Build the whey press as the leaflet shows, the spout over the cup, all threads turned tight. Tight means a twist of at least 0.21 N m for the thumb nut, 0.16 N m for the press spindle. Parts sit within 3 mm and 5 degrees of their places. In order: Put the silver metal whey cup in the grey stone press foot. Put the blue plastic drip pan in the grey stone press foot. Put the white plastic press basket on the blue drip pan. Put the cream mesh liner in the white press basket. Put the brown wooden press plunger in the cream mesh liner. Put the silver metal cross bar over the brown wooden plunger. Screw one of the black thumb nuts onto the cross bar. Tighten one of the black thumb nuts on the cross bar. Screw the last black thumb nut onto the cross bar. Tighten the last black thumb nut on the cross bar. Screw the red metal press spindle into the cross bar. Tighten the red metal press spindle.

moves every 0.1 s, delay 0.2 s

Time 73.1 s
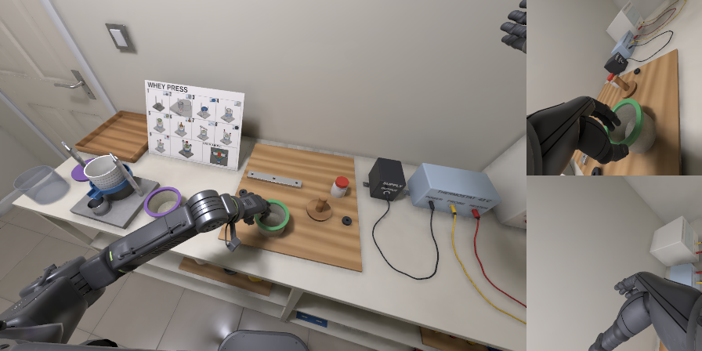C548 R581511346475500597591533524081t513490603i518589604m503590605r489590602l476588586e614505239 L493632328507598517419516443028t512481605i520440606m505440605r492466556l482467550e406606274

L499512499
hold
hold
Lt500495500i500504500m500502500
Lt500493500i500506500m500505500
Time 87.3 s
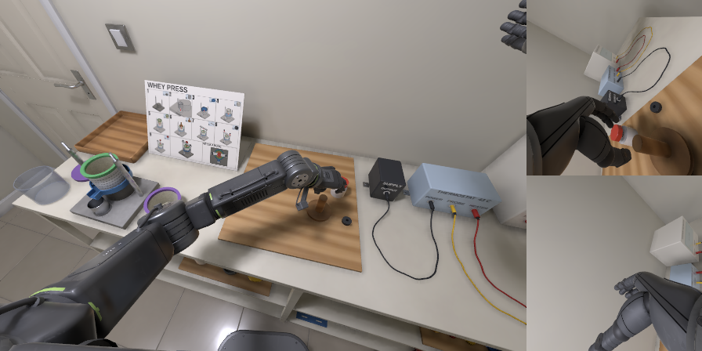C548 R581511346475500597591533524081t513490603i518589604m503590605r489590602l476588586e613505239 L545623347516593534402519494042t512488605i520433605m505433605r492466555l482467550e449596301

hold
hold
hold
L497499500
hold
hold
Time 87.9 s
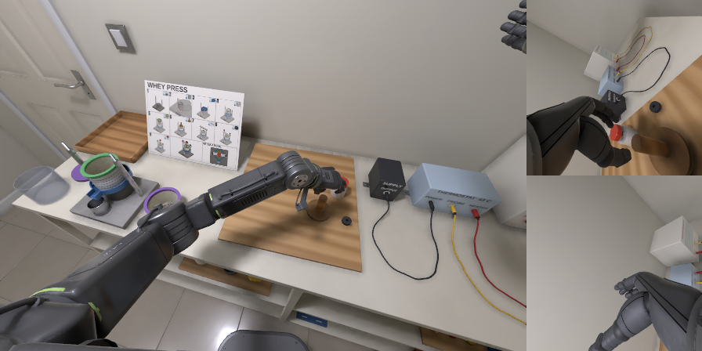C548 R581511346475500597591533524081t513490603i518589604m503590605r489590602l476588586e613505239 L545623347516593534402519494042t512488605i520433605m505433605r492466555l482467550e449596301

L498499499
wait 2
L498508499
L498517500501500500500
L498525500
L498528500
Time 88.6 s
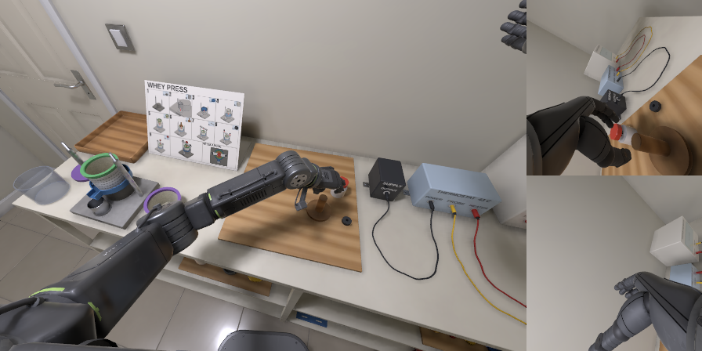C548 R581511346475500597591533524081t513490603i518589604m503590605r489590602l476588586e613505239 L545624347516593534402519494042t512488605i520433605m505433605r492466555l482467550e448597301

L498526500
L498522499
L498514499
L499507499
hold
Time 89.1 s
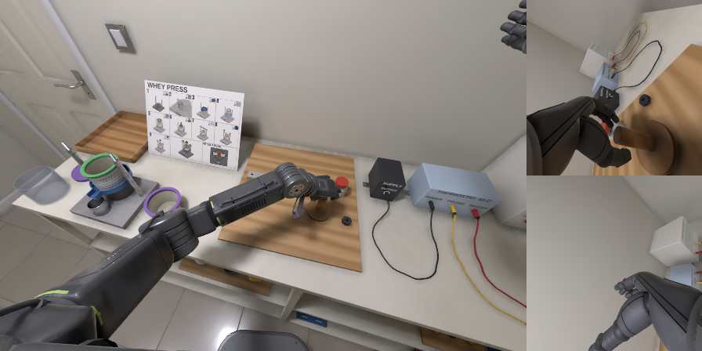C548 R581511346475500597591533524081t513490603i518589604m503590605r489590602l476588586e613505239 L544634348516593534402519494042t512488605i520433605m505433605r492466555l482467550e449599298

Lt500496500i500502500m500503500
Lt500491500i500508500m500508500
Lt500487500i500512500m500512500
Lt500488500i500511500m500512500
Lt500498500i500500501m500501500
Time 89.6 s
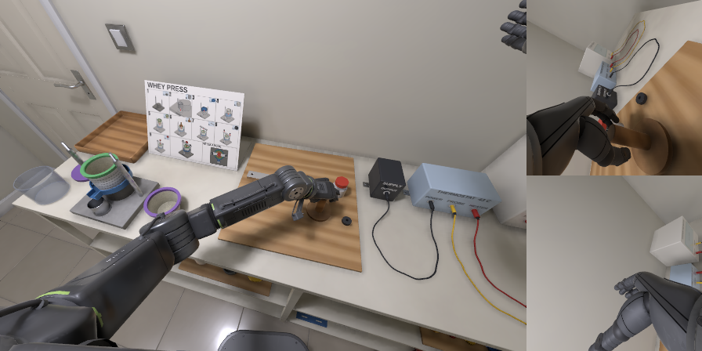C548 R581511346475500597591533524081t513490603i518589604m503590605r489590602l476588586e613505239 L544636348516593534402519494032t513483605i520438605m505438605r492466555l482467550e449600298

Lt501495498i500500499m500502499r500500499l500500499
Lt501489496i499503498m500504497r500500497l500500498
Lt501488496i499505498m500506497l501500498
L499497498t501488497i499506499m500507498l501500498
L499489498500499500500r500500498l501499498
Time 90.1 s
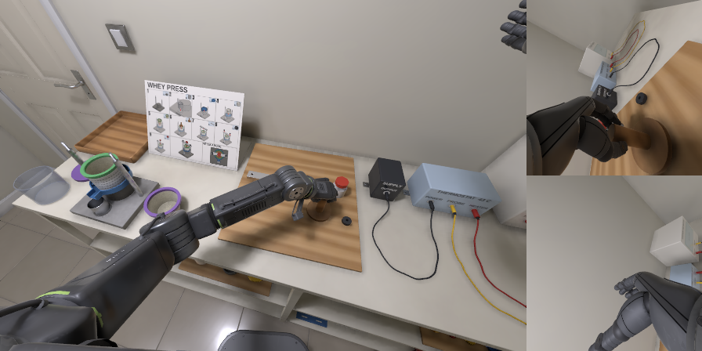C548 R581511346475500597591533524081t513490603i518589604m503590605r489590602l476588586e613505239 L544636348516593534402519494021t513476604i520442605m505443605r492466554l482467549e449600298

L496479499500498500500r500500498
L483468501500495500500t500489497r500500498l500500498
L468461503500492500500
L452458505500489500500i500505499r500500498l500500498
L443458506500487500500
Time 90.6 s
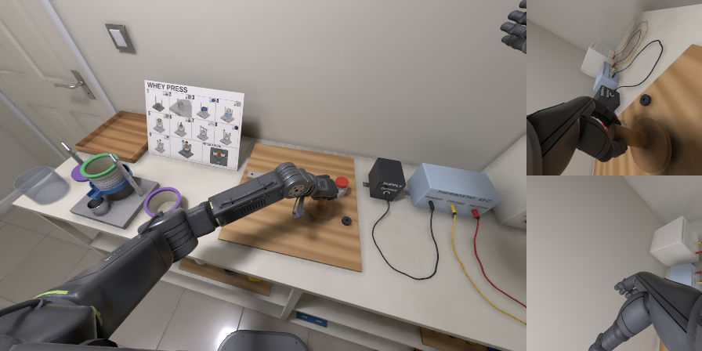C548 R581511346475500597591533524081t513490603i518589604m503590605r489590602l476588586e613505239 L542629348514593535402519491020t513476604i519443605m505444605r492466551l482466546e445599299

L438458506500487500500
L437458506500487500500r500499498l500499498
L436459506500487500500
L436459506500486500500
L435459506500486500500
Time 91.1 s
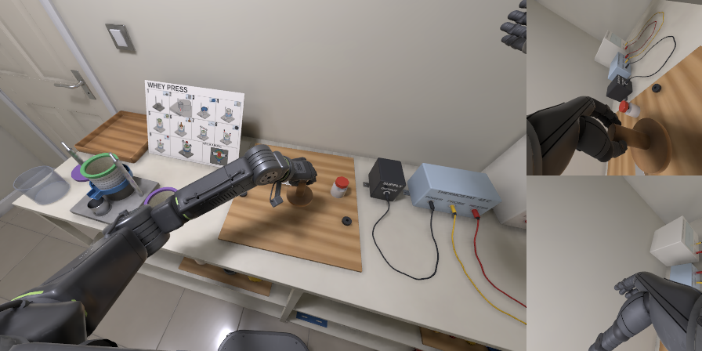C548 R581511346475500597591533524081t513490603i518589604m503590605r489590602l476588586e614506239 L520613350509593537405519475020t513476604i520443605m506444605r492466548l482466544e428596298

L435459506500486501500r499499499
L435459507499487501500
L436459507499487501500e455470495
L436458507500487500500e453463494
L436458506500486500500e451457491
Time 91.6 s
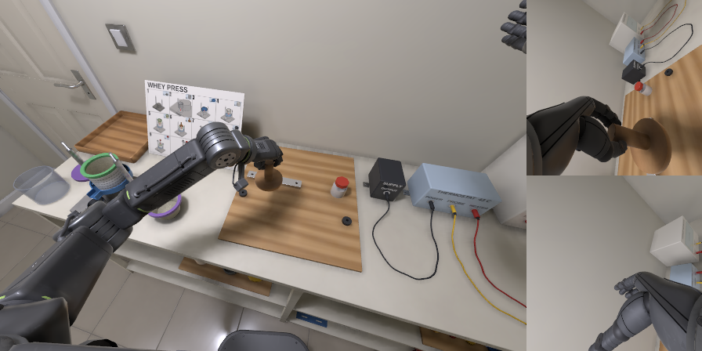C548 R581511346475500597591533524081t513490603i518589604m503590605r489590602l476588586e614506239 L496598353502593538411519458020t513476604i520443605m506444605r491465547l482465543e411589296

L435459506500486500500e454456487
L435459506500486500500
L434462507500486500500
L433466507500487500500e464468476
L430472507499487501500e464467472
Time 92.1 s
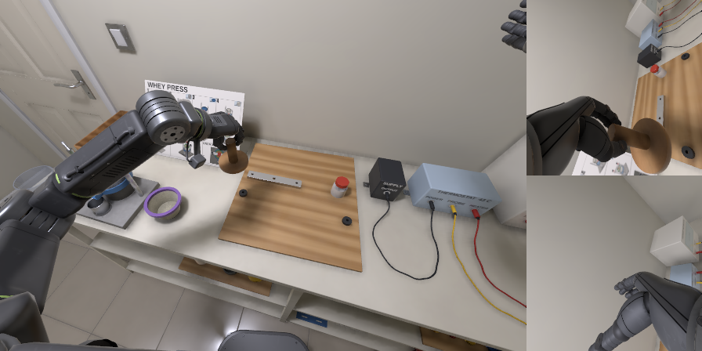C548 R581511346475499597591533524081t513490603i518589604m503590605r489590602l476588586e614506238 L473583355496592538419519444020t513476604i520443605m506444605r491465547l482465543e396576292

L428477507499486501500e467472469
L427484507500486500500e470476466
L426489507500486500500e474482465
L426493507500486500500
L425495508500486501500
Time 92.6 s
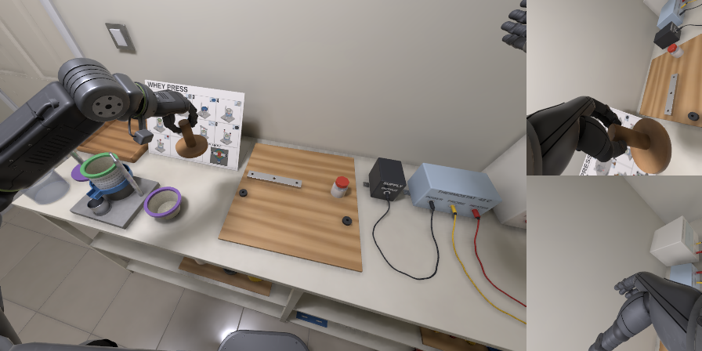C548 R581510346475500597591533524081t513490603i518589604m503590605r489590602l476588586e614505239 L443572359489593536432519429020t513476604i520443605m506444605r491465547l482465543e381563278

L426497508500486501500
L426498508500487501500
L426498507500487501500
L425498507501487500500
L425497507501486500500
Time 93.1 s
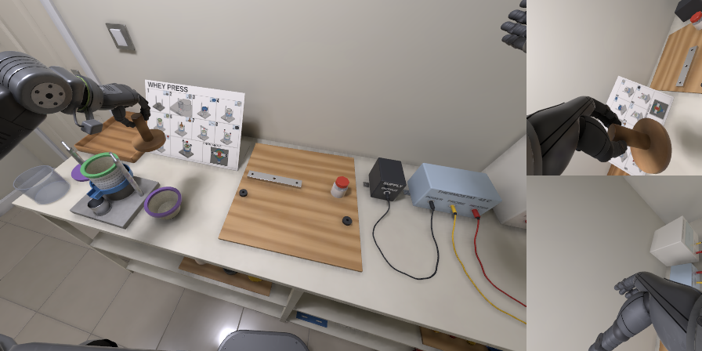C548 R581510346475500597591533524081t513490603i518589604m503590605r489590602l476588586e614505239 L414571362482593533446518418020t513476604i520443605m506444605r491465547l482465543e374558266

L425497507501486501500
L426498508500486501500
L427501508500486501500
L434514507500488501500
L445530505500489501500
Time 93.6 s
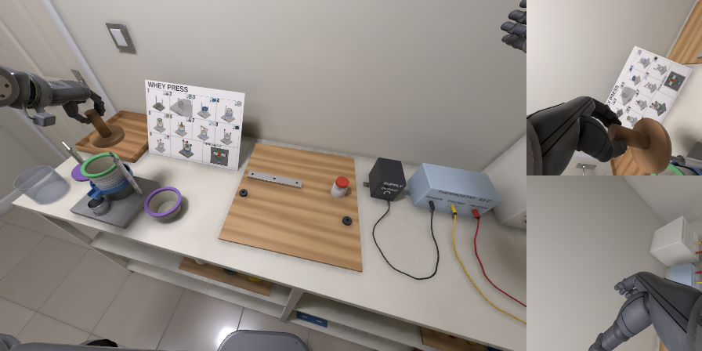C548 R581510346475500597591533524081t513490603i518589604m503590605r489590602l476588586e614505239 L387571365477593530460519410020t513476604i520443605m506444605r491465547l482465543e373556262

L463547503
L480557501
L493554499
L499543498
L501526498
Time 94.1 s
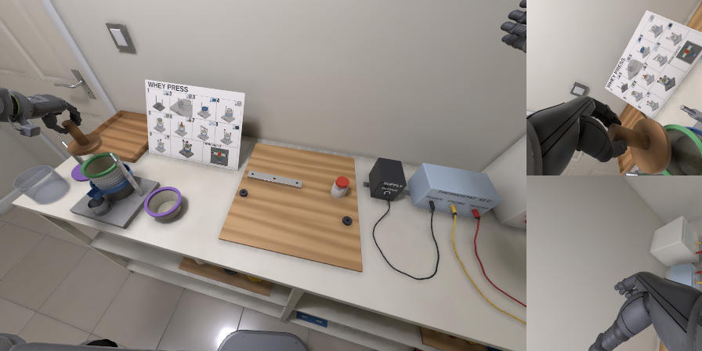C548 R581510346475500597591533524081t513490603i518589604m503590605r489590602l476588586e614505239 L366585367473593526472518406020t513476604i520443605m506444605r491465547l482465543e373558260

hold
hold
hold
Lt501489497m499507497r500499500
hold
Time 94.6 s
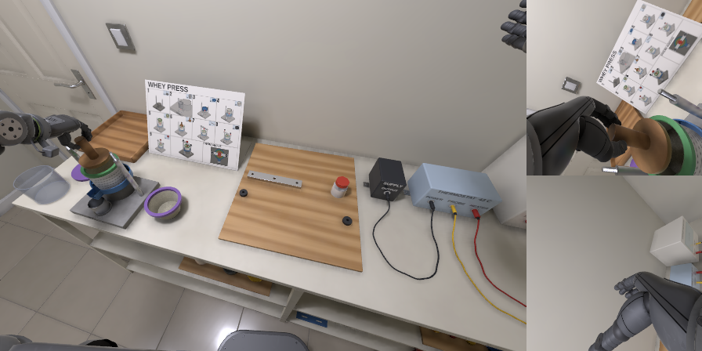C548 R581510346475500597591533524081t513490603i518589604m503590605r489590602l476588586e614505239 L366594367473593526472518406020t513476604i520443605m506444605r491465547l482465543e373559260

L501499499
hold
L502499499
L503499499
hold
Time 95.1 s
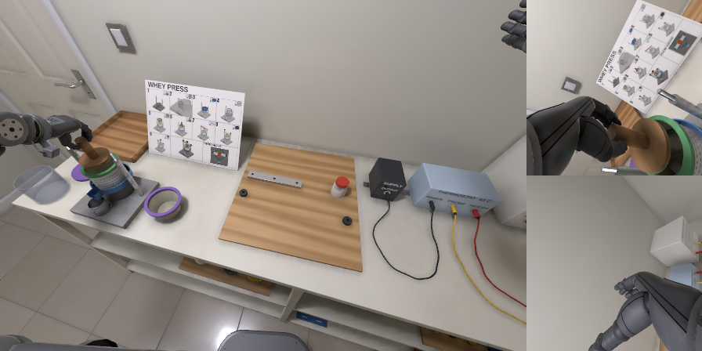C548 R581510346475500597591533524081t513490603i518589604m503590605r489590602l476588586e614505239 L366594367473593526472518406020t513476604i520443605m505444605r491464547l482465543e373559260

hold
hold
L501501498499500499500
L501503497498500497500
L501505497497500497500
L501506497496500497500
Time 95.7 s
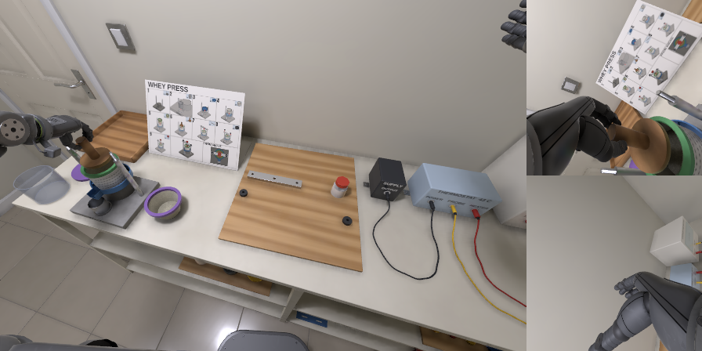C548 R581510346475500597591533524081t513490603i518589604m503590605r489590602l476588586e614505239 L367595367473593526472518406020t513476604i520443605m505444605r491464547l482465543e373560260

L501508498
L501510498
L501517498
L501523498
L501529499
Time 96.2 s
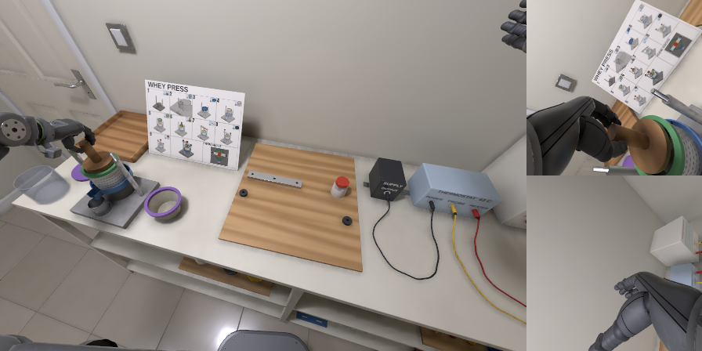C548 R581510346475500597591533524081t513490603i518589604m503590605r489590602l476588586e614505239 L367598366476595522473515405020t513476604i520443605m505444605r491464547l482465543e373561261

L500532499
L500529499
L501523498
L501517498
L501512498
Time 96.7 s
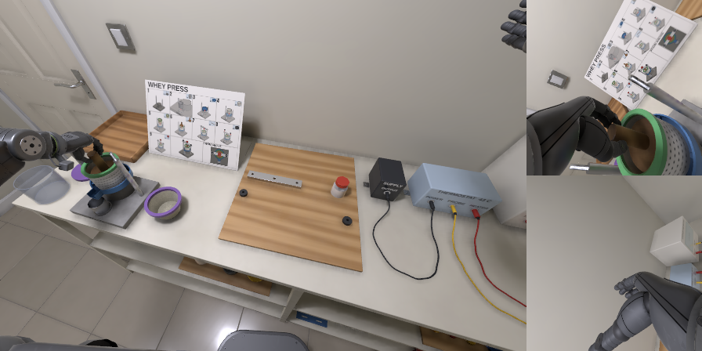C548 R581510346475500597591533524081t513490603i518589604m503590605r489590602l476588586e614505239 L367610366477595522473515405020t513476604i520443605m505444605r491464547l482465543e374564261

L501507499
hold
hold
hold
hold
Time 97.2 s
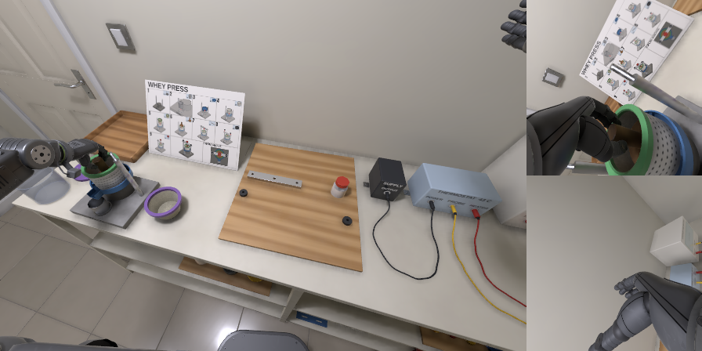C548 R581510346475500597591533524081t513490603i518589604m503590605r489590602l476588586e614505239 L367614366476595522473515405020t513476604i520443605m505444605r491464547l482465543e374565262

Lt499492498i499504499m500504499
Lt500497500i500501500m500502500
Lt500501500i500499500m500499500
Li500498500m500499500
Lt500501500i500498500m500498500
Lt500502500i500497500m500498500
